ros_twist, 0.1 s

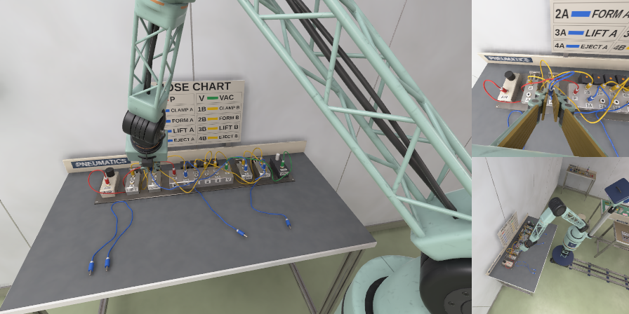R 530 -717 136, 8 -57 -82, -99 4 -12, 12. Base. Camera 434 107 721, -23 -80 -56, -97 25 5

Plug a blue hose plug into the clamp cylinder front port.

twist: {linear: {x: 0.004, y: -0.008, z: -0.067}, angular: {x: -0.23, y: 0.30, z: 0.06}}
gripper: {position: 0.000}
cmd_vel: {linear: {x: 0.000, y: 0.000}, angular: {z: 0.00}}
